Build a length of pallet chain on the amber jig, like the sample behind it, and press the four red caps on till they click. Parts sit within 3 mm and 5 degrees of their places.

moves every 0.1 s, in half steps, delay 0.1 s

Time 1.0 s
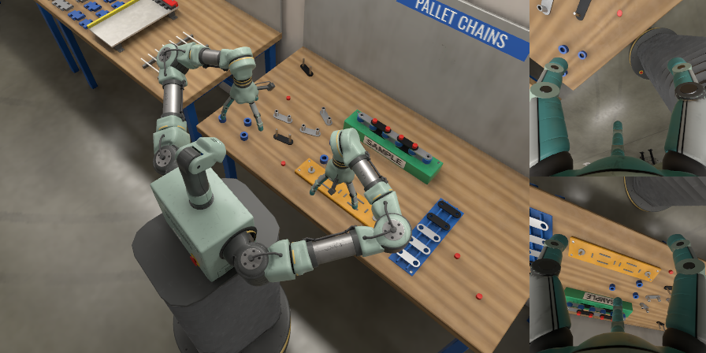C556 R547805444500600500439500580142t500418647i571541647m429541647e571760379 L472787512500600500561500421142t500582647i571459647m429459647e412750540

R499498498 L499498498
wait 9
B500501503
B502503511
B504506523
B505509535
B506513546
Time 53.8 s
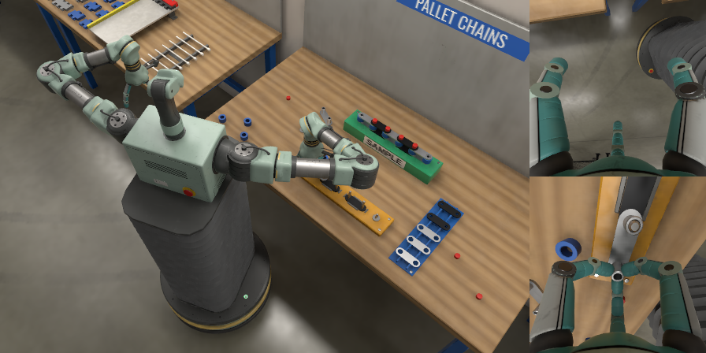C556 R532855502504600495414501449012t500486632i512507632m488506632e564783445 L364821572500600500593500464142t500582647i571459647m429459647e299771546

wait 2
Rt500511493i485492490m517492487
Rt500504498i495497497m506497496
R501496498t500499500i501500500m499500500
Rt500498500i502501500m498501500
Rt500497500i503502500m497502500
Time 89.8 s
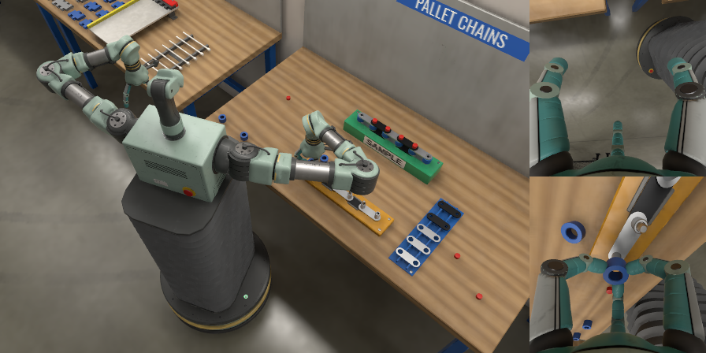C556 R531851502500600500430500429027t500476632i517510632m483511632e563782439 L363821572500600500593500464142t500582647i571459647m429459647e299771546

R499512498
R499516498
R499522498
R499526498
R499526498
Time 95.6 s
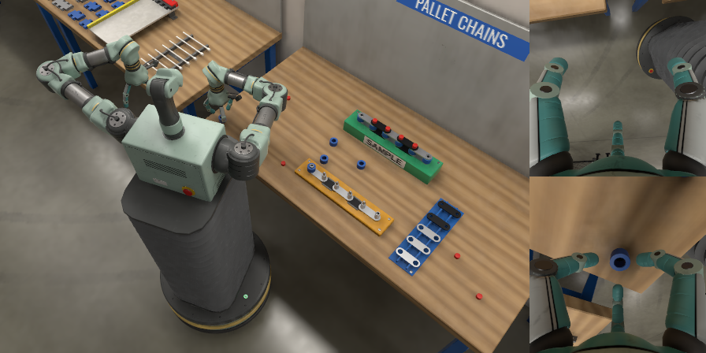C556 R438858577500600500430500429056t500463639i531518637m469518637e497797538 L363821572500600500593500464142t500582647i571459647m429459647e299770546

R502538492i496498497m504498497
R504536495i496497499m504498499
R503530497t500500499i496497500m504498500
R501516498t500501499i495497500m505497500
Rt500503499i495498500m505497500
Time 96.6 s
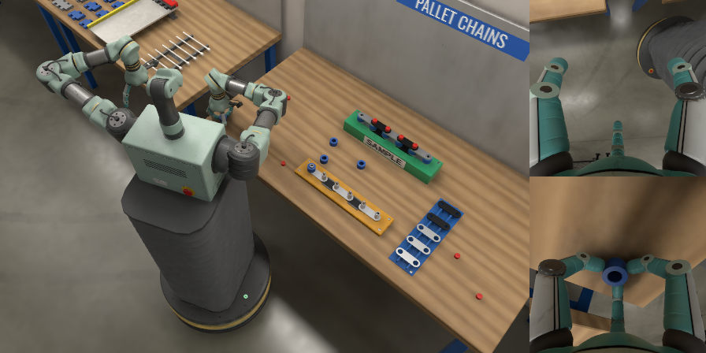C556 R439867576500600500430500429031t500472633i519511633m482511633e497802537 L363821572500600500593500464142t500582647i571459647m429459647e299770546

R506474493t500503499i495497497m505497497
R526460476t500508495i487492490m513492490
R550454458t500514490i480488483m520488483
R577454437t500516490i479488483m521488483
R589460424t500515491i480488485e602488457
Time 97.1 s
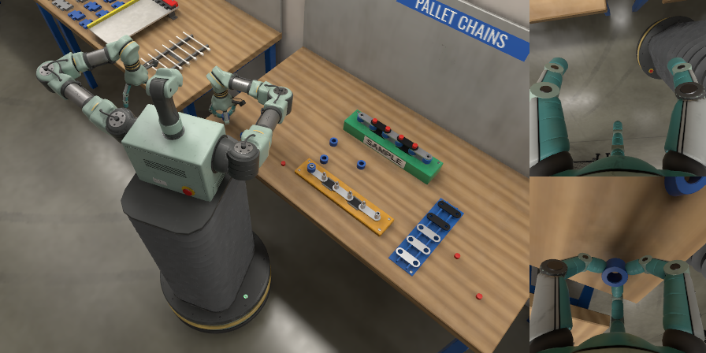C556 R444860572500600500430500429027t500475632i517510632m483510632e502799536 L363821572500600500593500464142t500582647i571459647m429459647e299770546

R598466416
R600470415i481488485m521489484
R600472415
R601474413
R601476413
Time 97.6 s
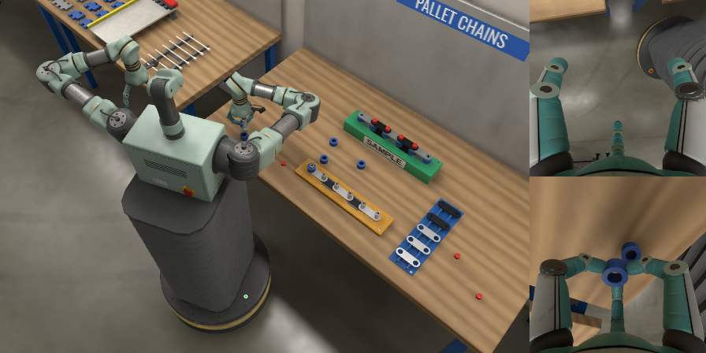C556 R463854557500600501430500429027t500475632i516510632m482510632e526796524 L363821572500600500593500464142t500582647i571459647m429459647e298771546

R603478413
R603478413
R603480413
R601482413
R601484413
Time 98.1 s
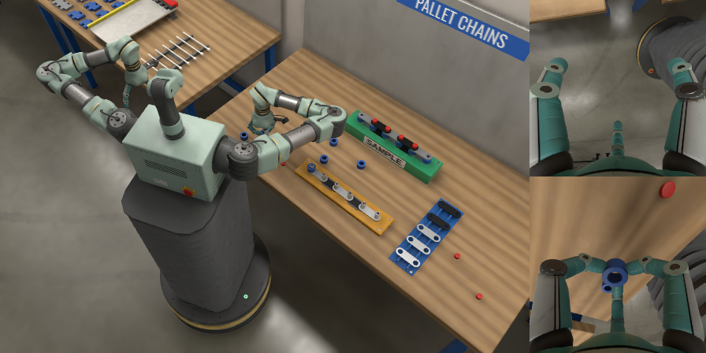C556 R485850538500600500430500429027t500475632i516510632m482510632e547792504 L363821572500600500593500464142t500582647i571459647m429459647e298771546

R601484413
R603484413
R603486413
R603488413
R601488413
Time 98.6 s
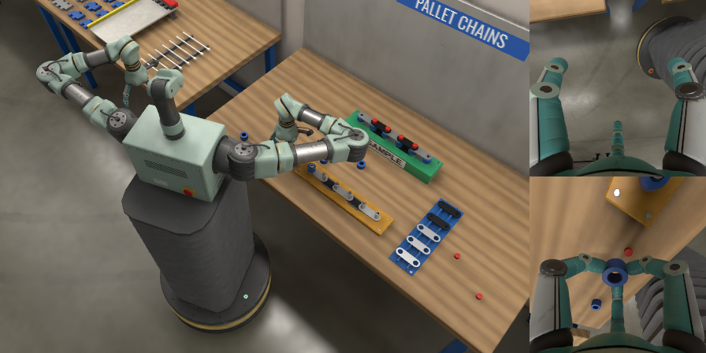C556 R508846520500600500430500429027t500475632i516510632m482510632e561787474 L363821572500600500593500464142t500582647i571459647m429459647e298771546

R601490413
R601492413m522490484
R600496415
R594498419
R582502428
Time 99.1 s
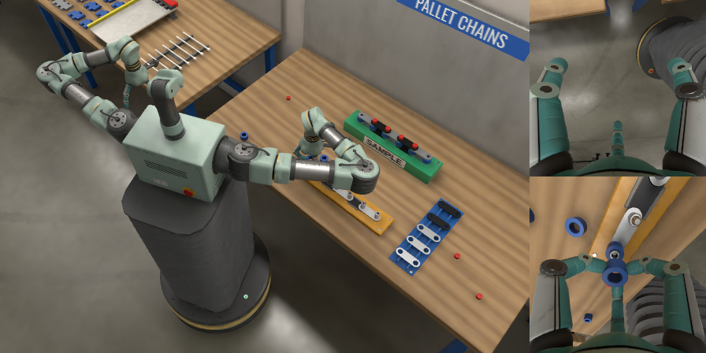C556 R532845499500600500430500429027t500475632i517510632m482510632e563781439 L363821572500600500593500464142t500582647i571459647m429459647e298771546

R559508447
R537510465
R519508485
hold
hold
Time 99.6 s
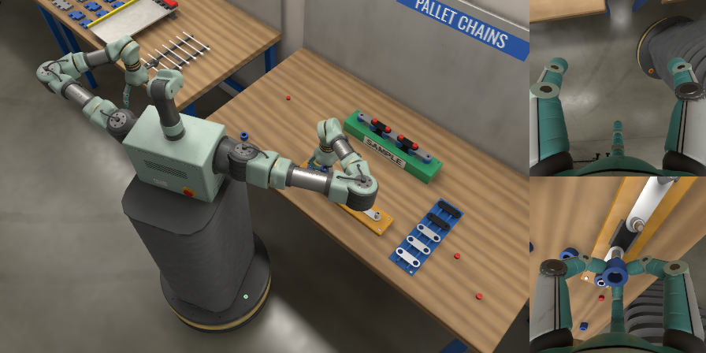C556 R543847491500600500430500429027t500475632i517510632m482510632e559777423 L364821572500600500593500464142t500582647i571459647m429459647e299771546

hold
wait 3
R496498499
hold
R496498499
hold
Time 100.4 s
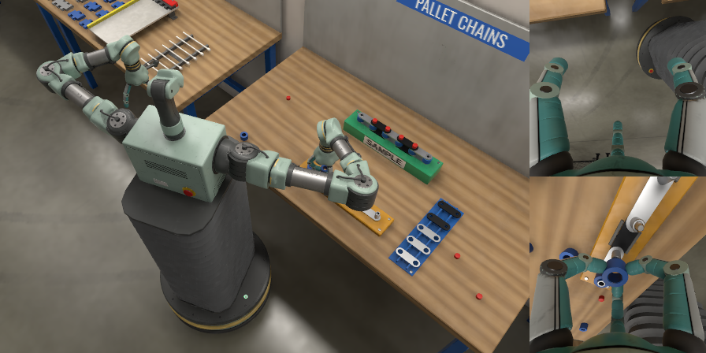C556 R543847491500600500430500429027t500475632i517510632m482510632e559777423 L364821572500600500593500464142t500582647i571459647m429459647e299771546

hold
hold
Rm522491484
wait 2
R499508498502500501500
R499518498504500501500
R499524498
R499524498502500499500
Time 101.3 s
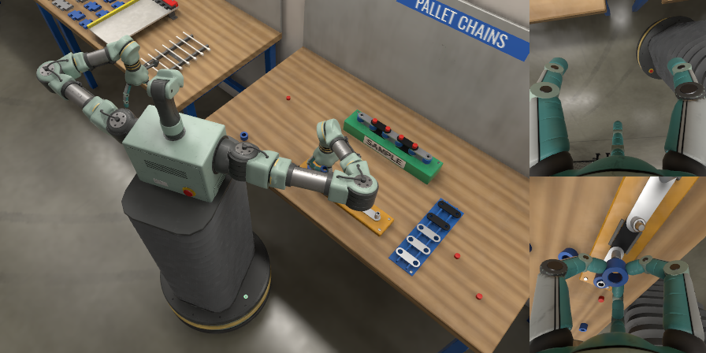C556 R543848491500600501430500429027t500475632i517510632m483510632e559777423 L363821572500600500593500464142t500582647i571459647m429459647e299771546

R499520498
R499518498
R500518500
R500522500
R498526499
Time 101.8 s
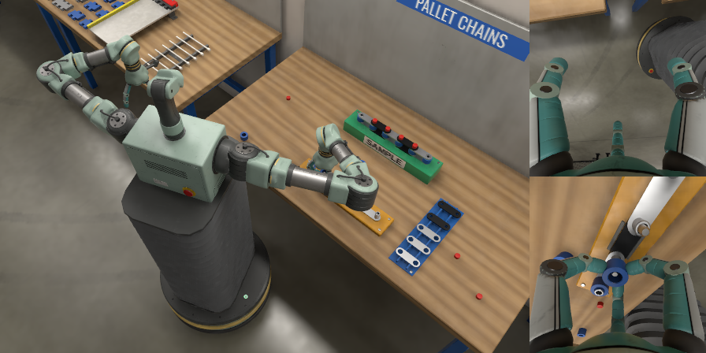C556 R543853491500600502430501429027t500475632i517510632m483510632e559778423 L364821572500600500593500464142t500582647i571459647m429459647e299771546

R499526498
R499520498
R499514498
R499508498
hold
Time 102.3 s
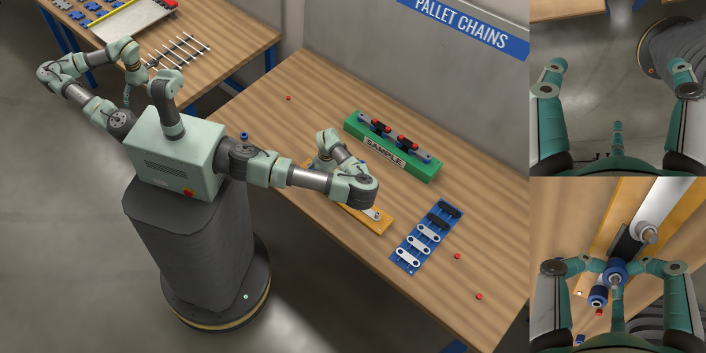C556 R543859490500600502430501429027t500475632i517510632m483510632e560779424 L364821572500600500593500464142t500582647i571459647m429459647e299771546

hold
R500498500t500511494i485490490m517493489
Rt500504498i494496497m507497497
R500496500t500499500i500501500m499500500
Rt500498500i501501500m498501500
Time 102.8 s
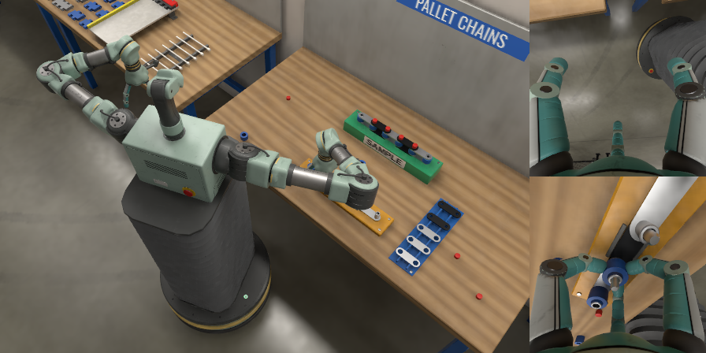C556 R543859491500600502430501429027t500475632i517510632m483511632e560779425 L363821572500600500593500464142t500582647i571459647m429459647e299771546

Rt500497500i502502500m497501500
R499496498t500496500i503502499m497502499
R499484498t500492504i513507504m487507504
R499470498t500490508i515507507m487508507
R496450499t500493506i512506507m489506507
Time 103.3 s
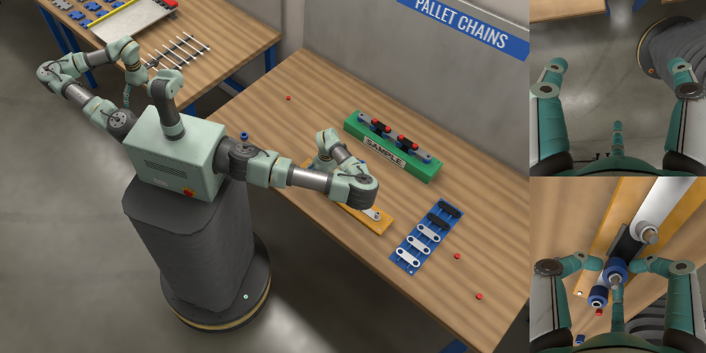C556 R543859491500600502430501429038t500469633i521513633m478513633e560779425 L364821572500600500593500464142t500582647i571459647m429459647e299771546

R491440504t500497503
R472442519t500498501i501501501
R449454537t500499500
R422470559t500500499
R406482572t500501499e528520625
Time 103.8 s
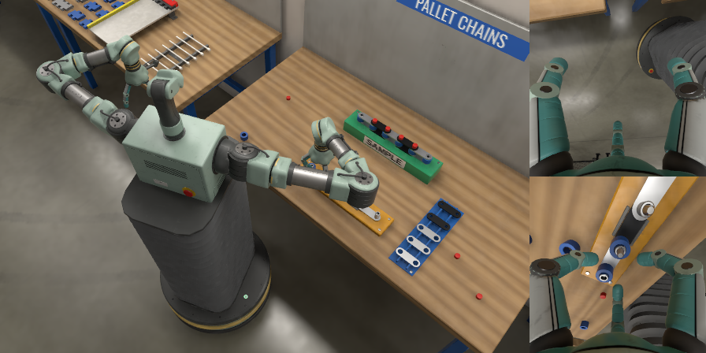C556 R537847494500600502430502429061t500462639i533519640m467519640e560778426 L363820572500600500593500464142t500582647i571459647m429459647e299771546

R396490578t500500501e522522646
R393494579t500500501
R392500577
R392504579499498502500
R394506577
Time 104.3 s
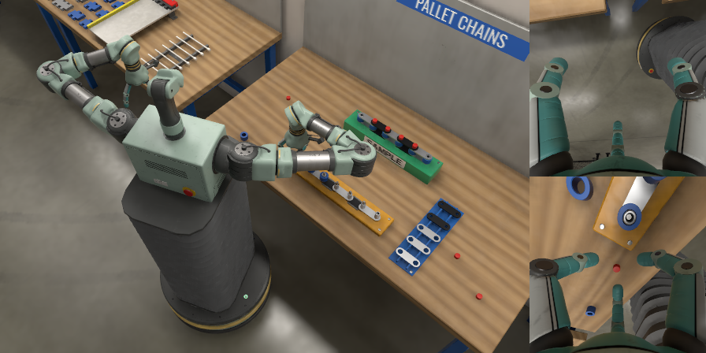C556 R515846512501600501430501429060t500462640i533519640m467519640e564784457 L363821572500600500593500464142t500582647i571459647m429459647e299771546

R393506579
R396508578500500500500
R394510577
R396514578
R394516577
